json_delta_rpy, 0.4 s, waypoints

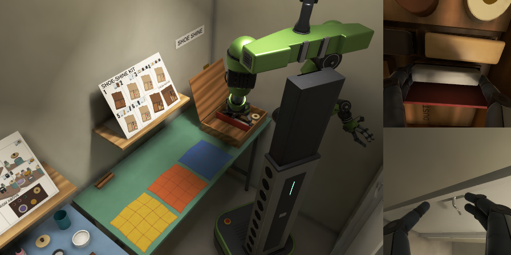R -139 -489 1092, -94 -16 -29, -32 27 91, 66, tips 0 -42 145, 12 41 147, -12 41 146. L 471 -87 880, 0 0 -100, -87 -49 0, 121, tips 0 68 146, 12 -70 146, -12 -70 147. Base. Camera -888 858 2240, 70 -29 -66, -38 -92 0

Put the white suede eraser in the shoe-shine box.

{"right": {"position": {"x": 0.1, "y": -0.1, "z": 0.0}, "rotation": {"roll": -0.1, "pitch": 0.0, "yaw": 0.0}, "thumb": {"thumb_x": 0.0, "thumb_y": -0.6, "thumb_z": 0.0}, "index": {"index_x": 0.0, "index_y": -0.1, "index_z": 0.1}, "middle": {"middle_x": 0.0, "middle_y": 0.3, "middle_z": 0.0}}, "left": {"position": {"x": -0.1, "y": 0.2, "z": -2.1}, "grip": 0.84, "thumb": {"thumb_x": 0.0, "thumb_y": -13.2, "thumb_z": 3.2}, "index": {"index_x": 0.0, "index_y": 13.2, "index_z": 3.6}, "middle": {"middle_x": 0.0, "middle_y": 8.6, "middle_z": 2.7}}}
